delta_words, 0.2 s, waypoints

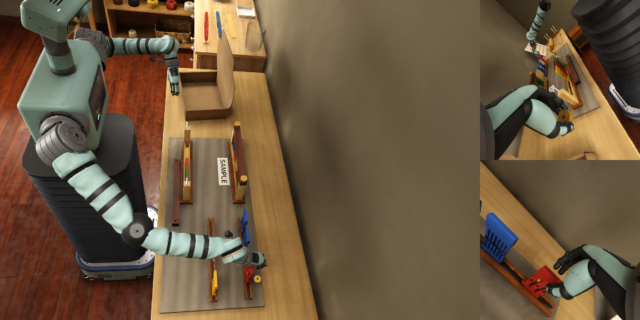R 207 1119 414, 0 100 1, 100 0 9, 27, tips 13 20 105, 20 59 105, 5 59 106. L -163 1028 1181, 0 100 0, -43 0 90, 20, tips 13 -22 105, 20 -54 105, 6 -55 105. Base. Camera 2058, 11 78 62, 99 -14 0

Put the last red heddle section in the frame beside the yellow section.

R right 1 down 12 tipaway 0 open 1t500499500i500500500m500500500 L right 0 tipaway 0 close 15t500485496i499507498m500507497 B500500500
